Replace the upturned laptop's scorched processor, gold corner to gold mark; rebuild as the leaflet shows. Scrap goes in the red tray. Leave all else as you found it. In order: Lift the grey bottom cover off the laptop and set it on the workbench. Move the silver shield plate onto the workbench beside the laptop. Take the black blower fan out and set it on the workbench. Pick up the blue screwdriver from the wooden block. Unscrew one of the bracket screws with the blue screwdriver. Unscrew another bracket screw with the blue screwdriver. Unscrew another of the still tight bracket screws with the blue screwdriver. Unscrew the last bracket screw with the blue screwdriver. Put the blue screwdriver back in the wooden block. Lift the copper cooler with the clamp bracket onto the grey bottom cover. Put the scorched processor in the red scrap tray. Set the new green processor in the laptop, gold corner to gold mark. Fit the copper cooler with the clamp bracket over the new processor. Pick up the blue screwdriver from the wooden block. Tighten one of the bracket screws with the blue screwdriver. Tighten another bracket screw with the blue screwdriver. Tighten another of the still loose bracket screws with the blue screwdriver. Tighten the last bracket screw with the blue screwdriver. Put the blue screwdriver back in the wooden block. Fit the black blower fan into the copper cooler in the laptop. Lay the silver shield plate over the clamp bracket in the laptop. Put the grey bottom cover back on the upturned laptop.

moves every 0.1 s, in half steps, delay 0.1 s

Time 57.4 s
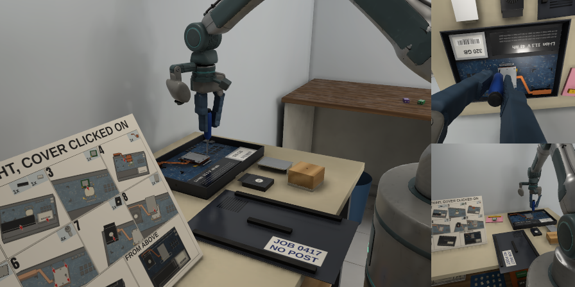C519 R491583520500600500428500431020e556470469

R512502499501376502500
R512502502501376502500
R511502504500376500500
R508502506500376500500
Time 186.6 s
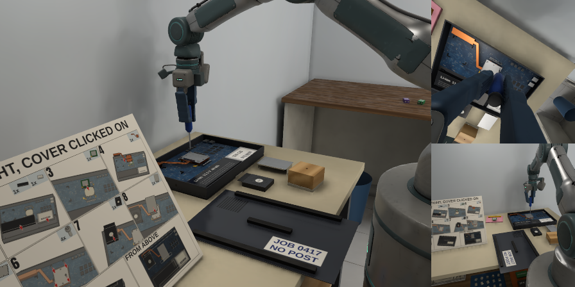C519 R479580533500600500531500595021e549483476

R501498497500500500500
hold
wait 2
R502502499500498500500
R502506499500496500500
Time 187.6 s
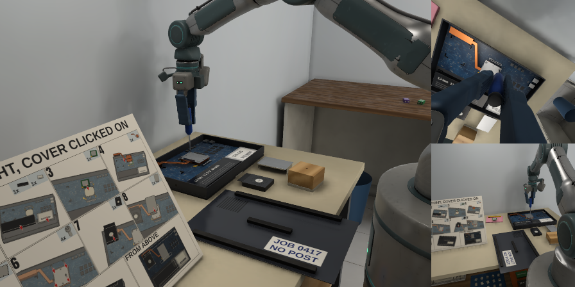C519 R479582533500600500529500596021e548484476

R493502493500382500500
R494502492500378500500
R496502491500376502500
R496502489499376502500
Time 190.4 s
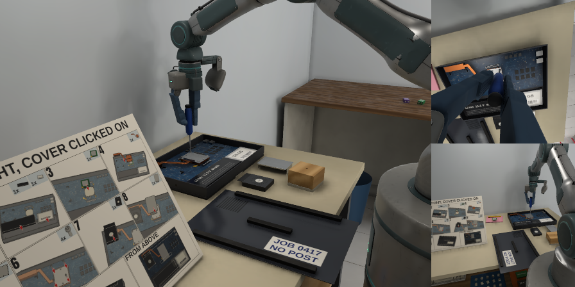C519 R481582533500600500585500552020e549483476

R501494498
R501488498
hold
hold
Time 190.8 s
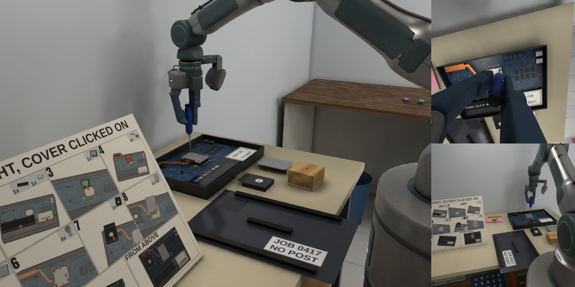C519 R481581533500600500585500552020e550483476

R502496497
hold
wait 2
R503496495500548500500
R506496490500596500500
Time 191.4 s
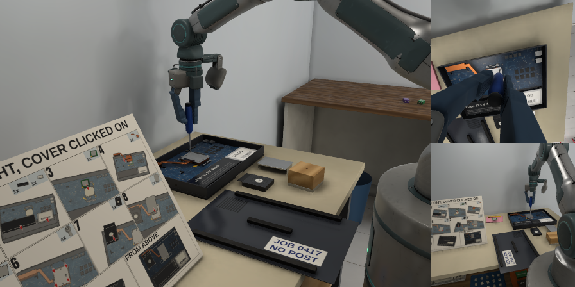C519 R481581533500600500586500551020e550482476

R506496487501624498500
R505496487500626498500
R500498488500626498500
R500498488500626500500
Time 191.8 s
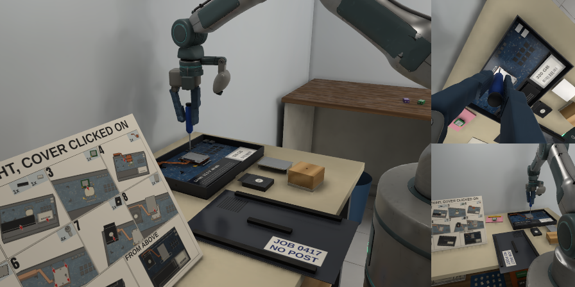C519 R482581531500600500595500469020e550481475

R499498487500626500500
R496496488500628500500
R492496491500628500500
R490498493500626500500
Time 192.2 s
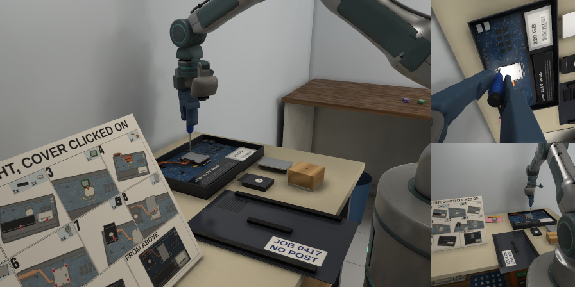C519 R481581529500600500537500407020e550480474

R491498495500626500500
R492498498500626500500
R492496499500626500500
R492496501501626502500
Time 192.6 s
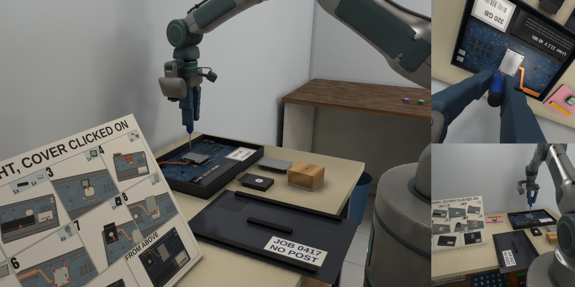C519 R479581528500600500452500412020e549481474

R491496504501628502500
R493496507500628500500
R495498509501628498500
R500498508501626498500
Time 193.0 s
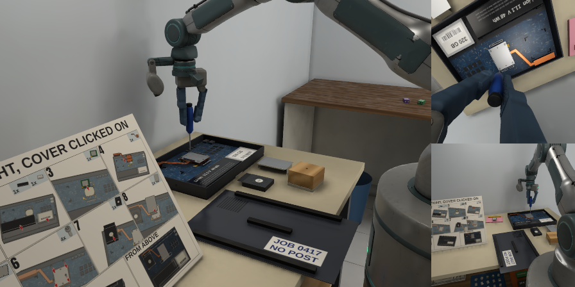C519 R477581530500600499402500482020e548483474

R501498508502626500500
R503496510502626500500
R505498509502628499500
R507500507500618500500
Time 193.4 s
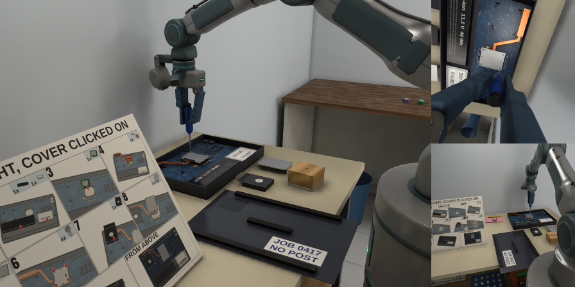C519 R477581532500600500423500564020e548485475

R506504503500576500500
R503506499500522500500
R498506495500454500500
R495504491500404500500
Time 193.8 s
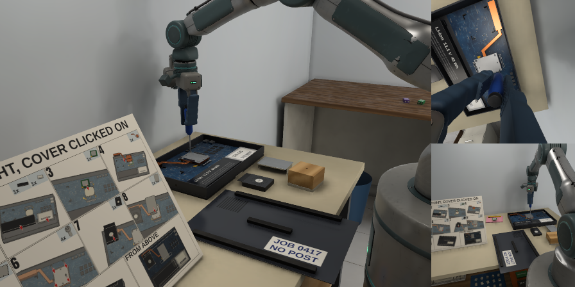C519 R477582533500600500455500589020e548485476

R497502489502378501500
R500502489501374501500
R502502489499374503500
R502502488500372500500
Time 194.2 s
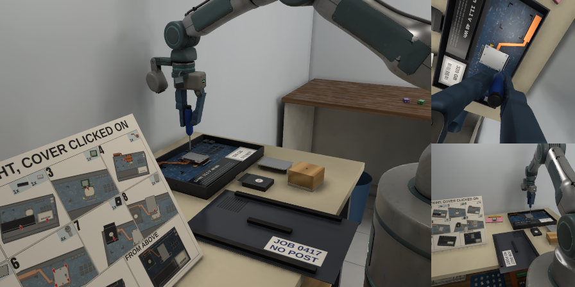C519 R477582531500600500404500528020e547485475

R504502489500372500500
R506502490500372502500
R510502492499372502500
R510502494501372503500
